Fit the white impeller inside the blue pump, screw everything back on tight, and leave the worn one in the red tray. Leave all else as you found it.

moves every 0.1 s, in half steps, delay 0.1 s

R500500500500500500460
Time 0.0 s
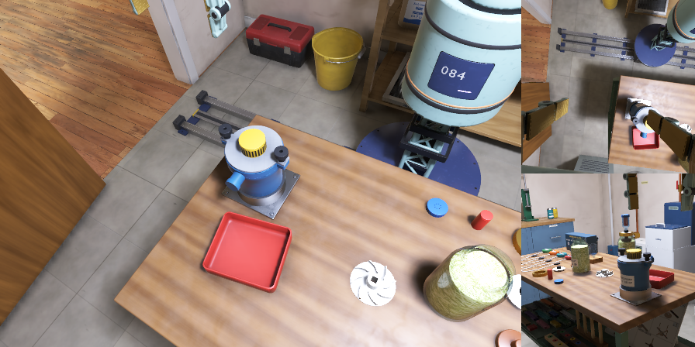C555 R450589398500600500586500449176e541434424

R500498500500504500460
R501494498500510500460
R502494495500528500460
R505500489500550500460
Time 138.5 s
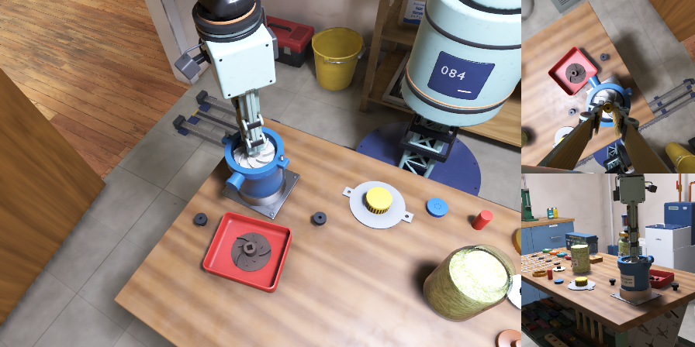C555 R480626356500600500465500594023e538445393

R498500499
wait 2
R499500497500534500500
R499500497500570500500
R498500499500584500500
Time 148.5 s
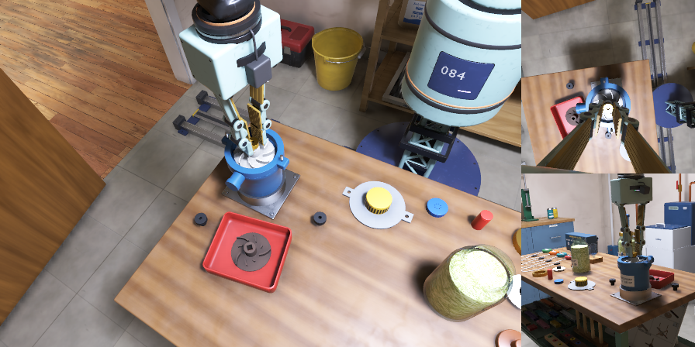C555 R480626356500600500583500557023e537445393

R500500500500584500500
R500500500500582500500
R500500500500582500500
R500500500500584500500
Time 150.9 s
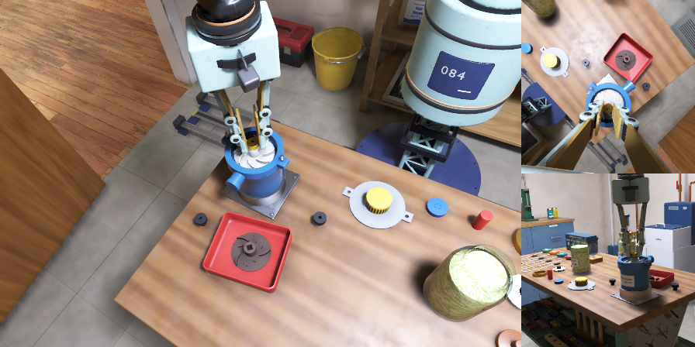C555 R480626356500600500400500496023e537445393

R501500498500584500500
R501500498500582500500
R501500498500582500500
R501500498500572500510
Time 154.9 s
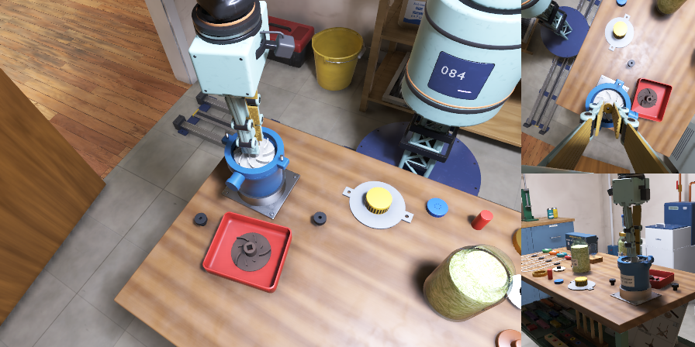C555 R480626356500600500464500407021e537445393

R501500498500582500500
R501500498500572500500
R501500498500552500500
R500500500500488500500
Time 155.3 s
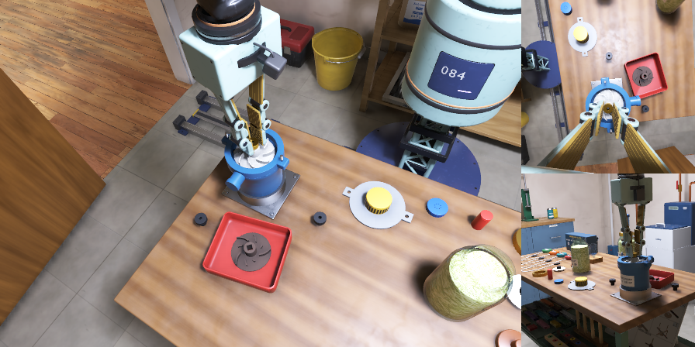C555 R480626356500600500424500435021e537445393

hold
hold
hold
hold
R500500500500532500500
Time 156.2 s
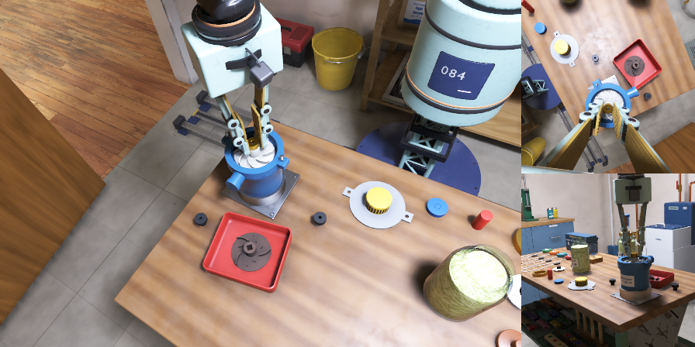C555 R480626356500600500404500472023e537445393

R500500500500584500500
R500500500500564500511
R500500500499530502500
hold
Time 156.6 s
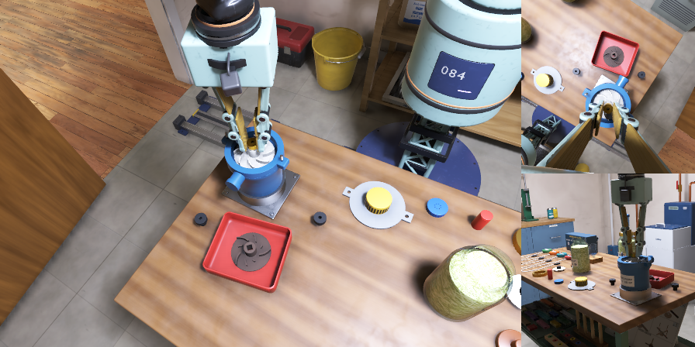C555 R480626356500600500401500516032e537445393

R500500500500502500500
hold
hold
hold
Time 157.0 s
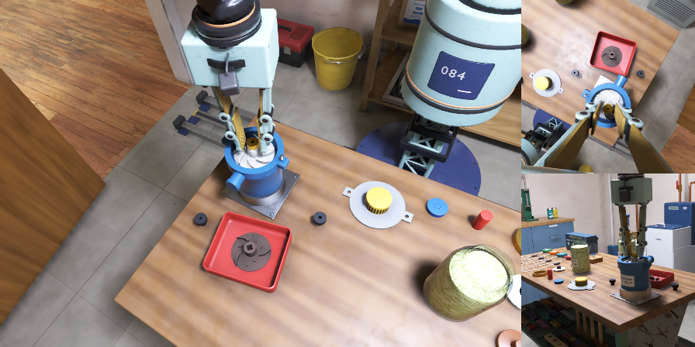C555 R480626356500600500401500517034e537445393

R500476500500498500500
R504456500500494500500
R524454495500478500500
R548474486500462500500
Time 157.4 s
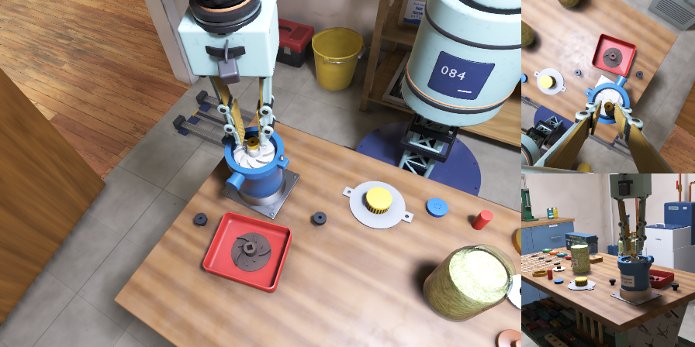C555 R482619355500600500400500509034e542441395

R580496479500454500500
R603512476500452500536
R612524471501452498500
R613530472502452496500
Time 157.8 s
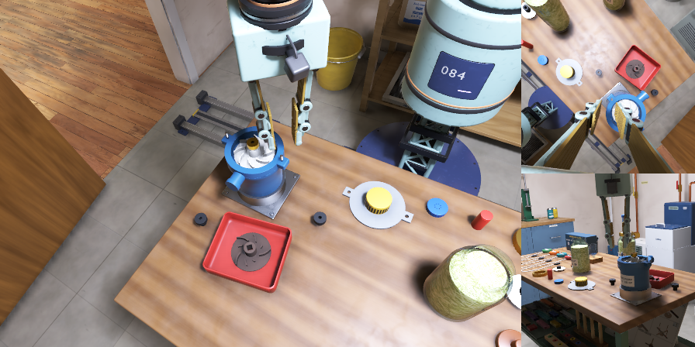C555 R502621350498600500403499475047e552437391

R612534471500452496500
R611540473499452497500
R608548474499452497500
R604554474500452496500
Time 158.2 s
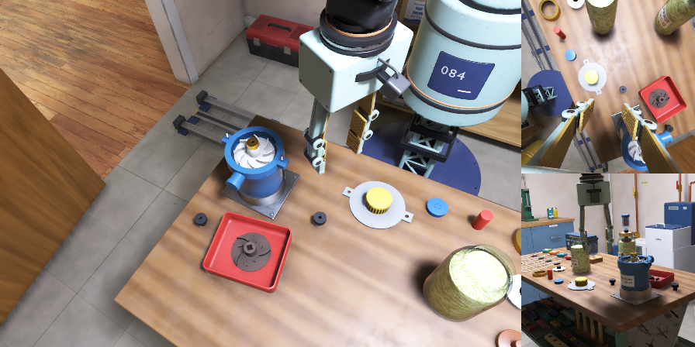C555 R525629344498600501418498442070e560438381

R594566476500452496500
R581576479500452496500
R556574488498458495500
R529566493498468495500
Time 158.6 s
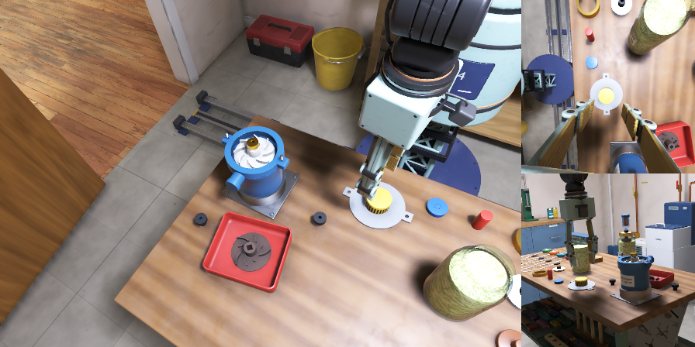C555 R542644340498600501442500418070e562446366

R511546500499480497500
R503528499499492497500
R500512500
hold
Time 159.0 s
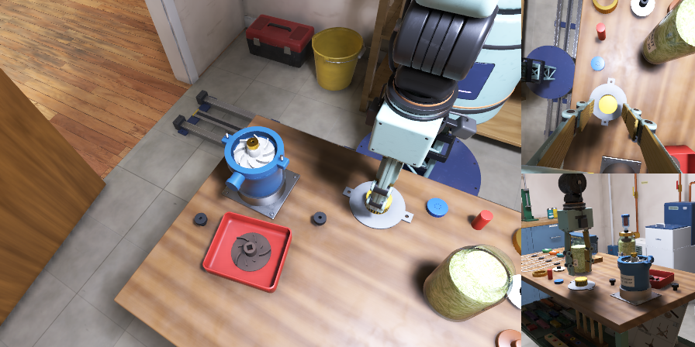C555 R543651340500600500450500413070e558451360

hold
hold
hold
R500520500500500500496
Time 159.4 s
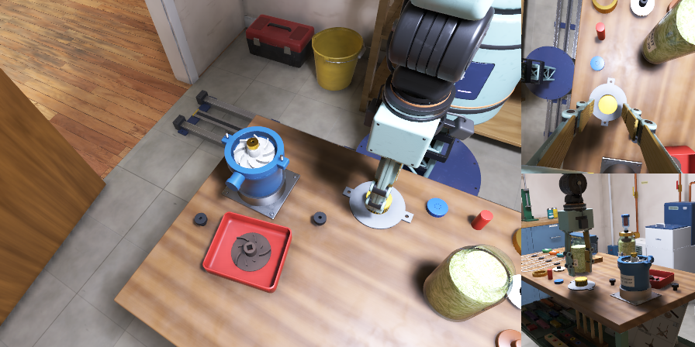C555 R543651340500600500450500413070e558451360

R500538500
R500542500
R501532503
R499522502
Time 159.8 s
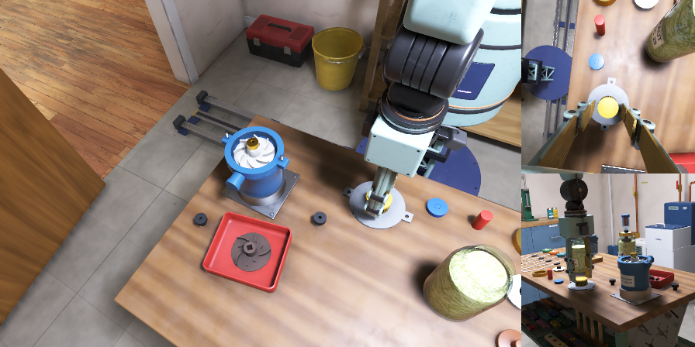C555 R543659340500600500450500413066e554458355

R500518500
hold
hold
hold
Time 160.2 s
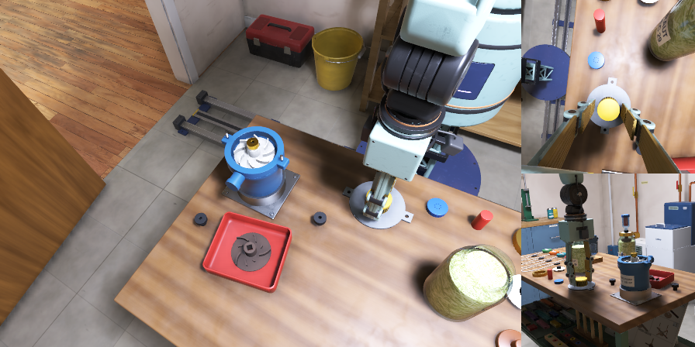C555 R543661340500600500450500413066e553460353

R498500499500498500460
R498502499500498500460
R500500500500500500460
R500500500500500500460
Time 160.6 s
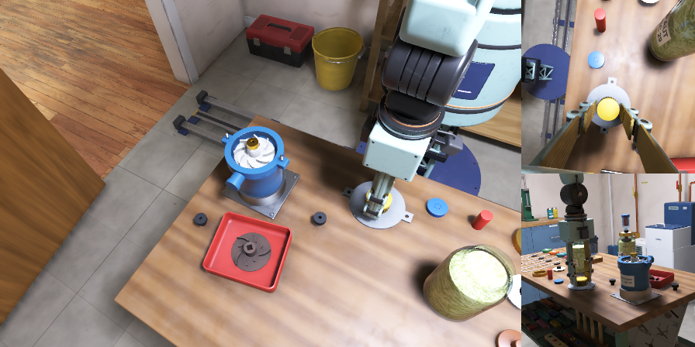C555 R543661340500600500451500413051e553460353

R500500500500500500490
R500500500500500500490
R500498500500500500490
hold
R500500500
hold
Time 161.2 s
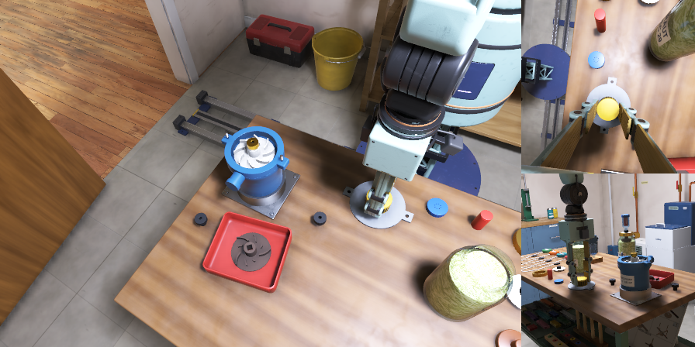C555 R543661340500600500451500413051e553460353

hold
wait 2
R500476500
R497446501
R489414504
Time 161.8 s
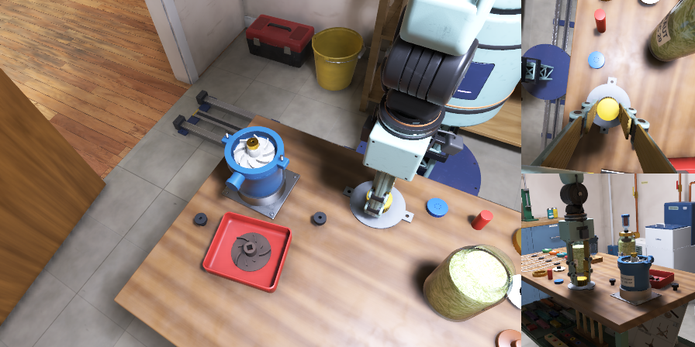C555 R543658340500600500451500413051e555455357

R479398504
R463390510
R445394515
R426410519
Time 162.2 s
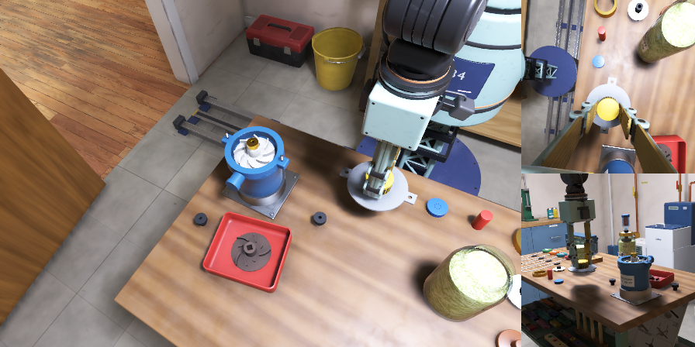C555 R537636342500600499451500413051e563439376

R410424521
R395442523
R388456529
R381470530
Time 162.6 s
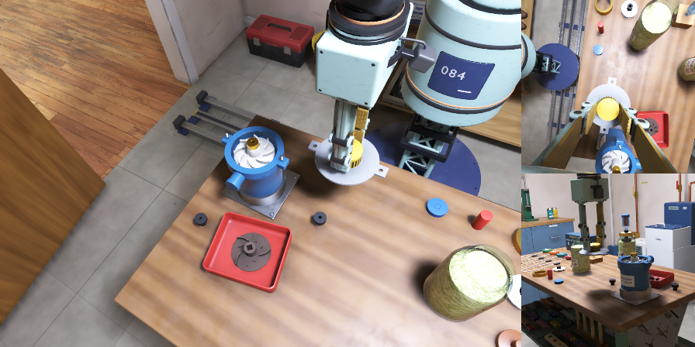C555 R518621346502600499451500413051e559435390

R381480530
R380488529
R384490529
R403494525
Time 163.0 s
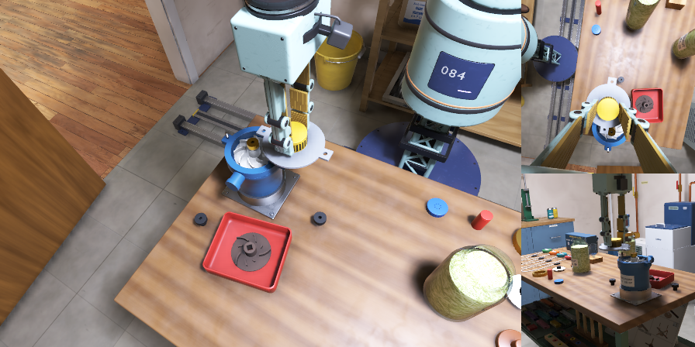C555 R493616352502600500451501413051e548438395

R426500519
R458512512
R483516503
R497514501
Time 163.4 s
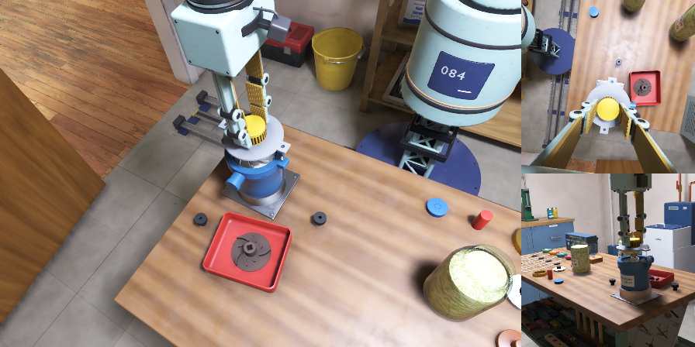C555 R480617356501600500451501413051e542441396

hold
hold
hold
hold
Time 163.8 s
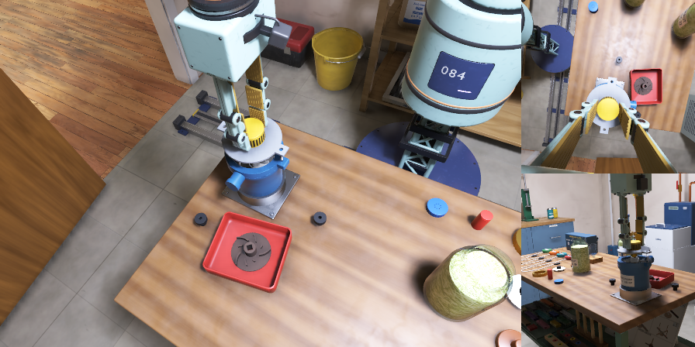C555 R480618356500600500451500413051e542441396

R500502500
R500506500
R498510499
R498510499
R500510500
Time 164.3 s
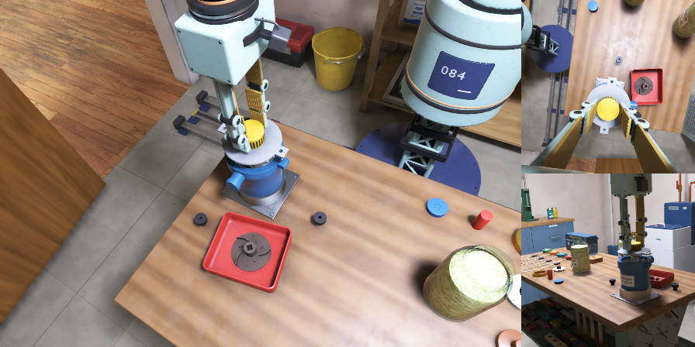C555 R480620356500600500451500413051e541442395

R502510501
R500510500
R500510500
R500510500
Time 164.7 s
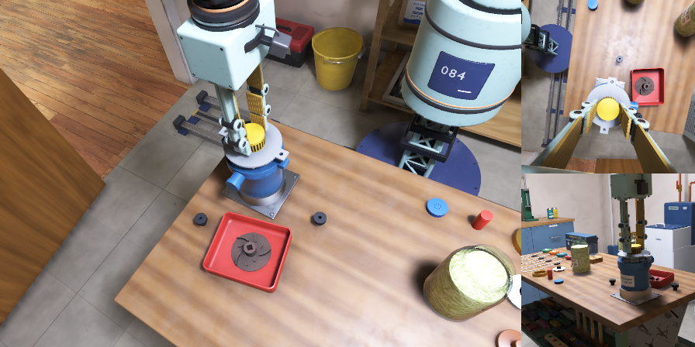C555 R480622356500600500451500413051e539443394

R500510500
R500510500
R500510500
R500510500
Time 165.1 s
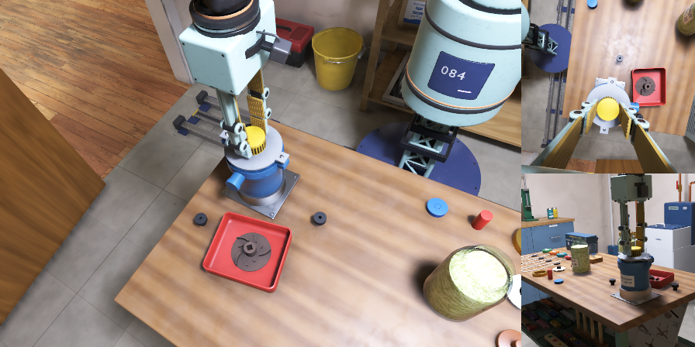C555 R480624356500600500451500413051e538444393

R500510500
R500508500
hold
hold
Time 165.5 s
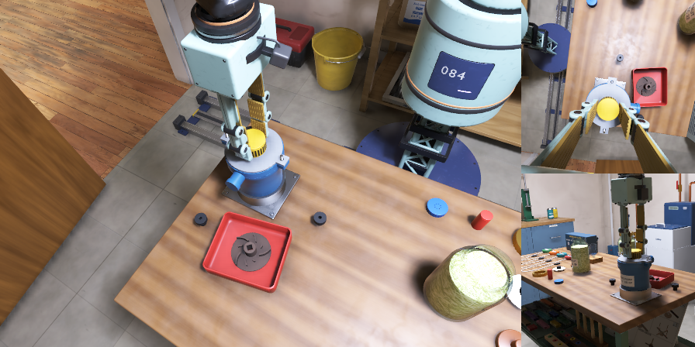C555 R480626356500600500451500413051e537445393

R500500500
hold
hold
hold
R500500500500500500513
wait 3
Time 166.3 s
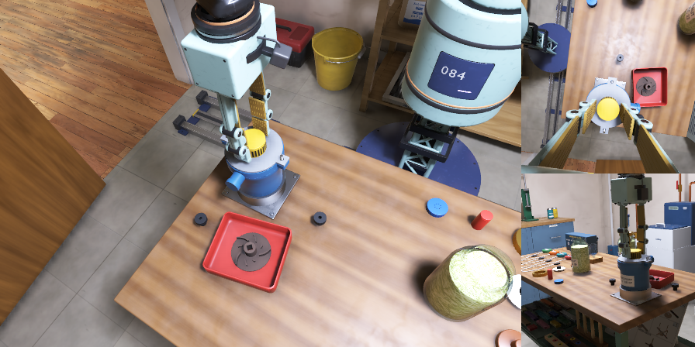C555 R480626356500600500451500413064e537445393

hold
hold
R500484500
R498468499500498500500
R497458497500488500500
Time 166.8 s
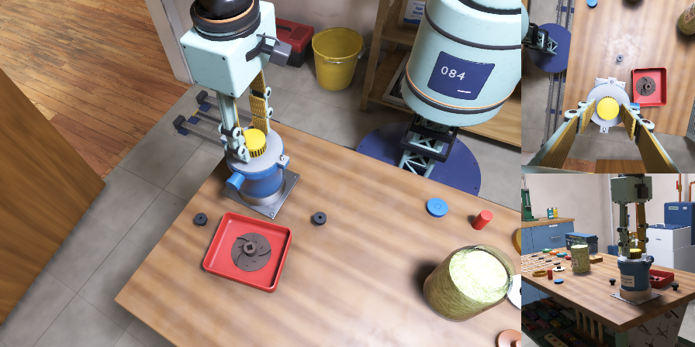C555 R480623356500600500451500413064e539443394

R488464492500472500500
R473478481500450500500
R455494469500432500480
R438508457501424498500
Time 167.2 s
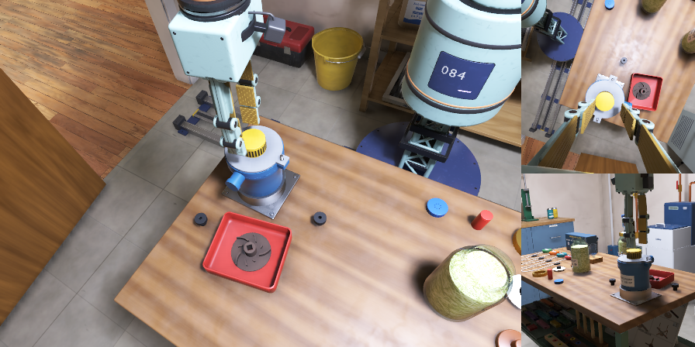C555 R475617352500600500483500401064e539443394

R426514449500424500500
R423522446499424502500
R425532447498424504500
R435546454497424503500
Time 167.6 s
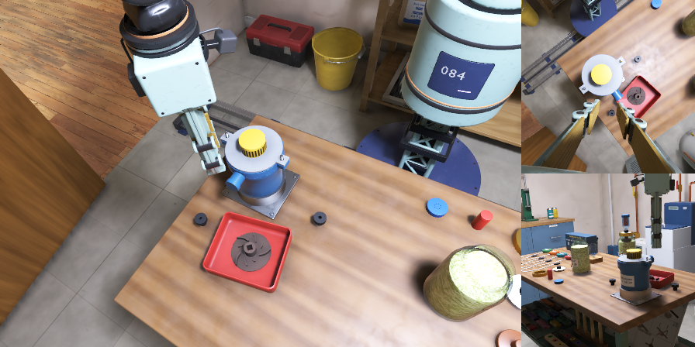C555 R459621341501600501539501408044e528454386

R443562461497422503500
R455578469497422503500
R467586476496424505500
R479586484496424505500
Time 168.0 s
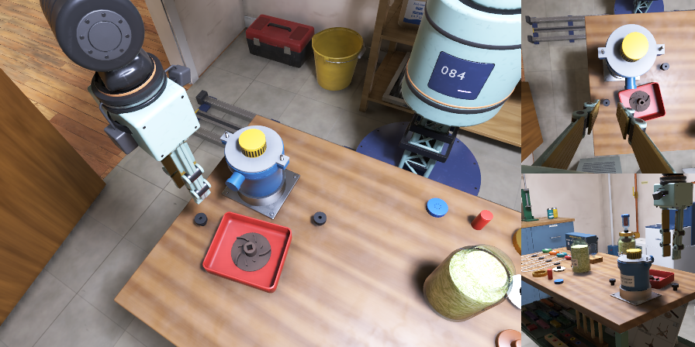C555 R449637334502600501583499445044e517469379

R490578493496426505500
R495562498498438504500
R500546500498452504500
R501528498498472504500
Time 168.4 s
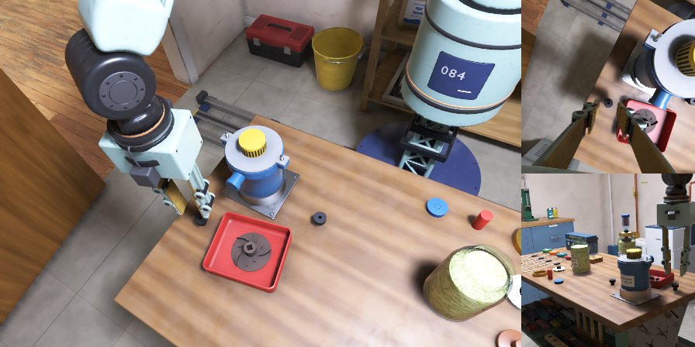C555 R447651333501600501599499488044e511477375

R502516501
R500508500499498502500
hold
R500500500
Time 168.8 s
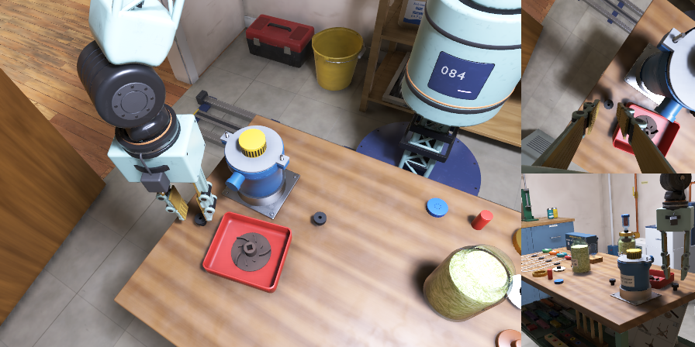C555 R447653333500600500600500493044e511478375

hold
hold
R502516501500500500496
R502532501
R502536501
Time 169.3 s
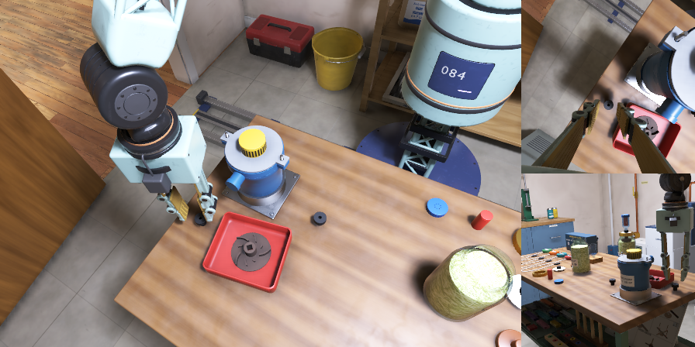C555 R448656333500600500600500493040e510480374

R500526500
R500518500
R501516498
hold
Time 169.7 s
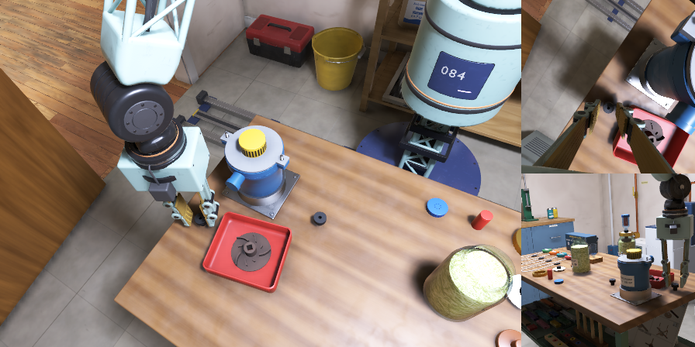C555 R448661333500600500600500493040e508483373

R500500500
hold
R500500500500500500460
hold
hold
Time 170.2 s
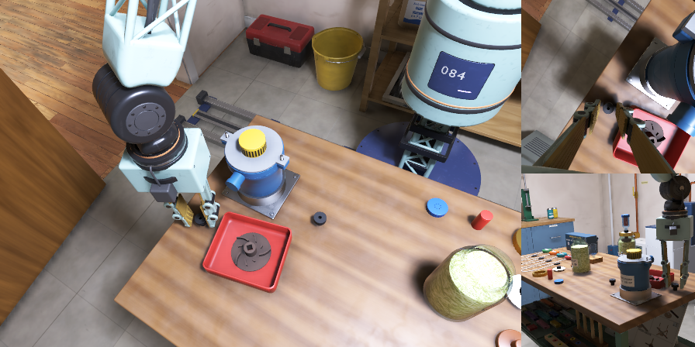C555 R448661333500600500600500493032e508483373

hold
hold
hold
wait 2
R500488500
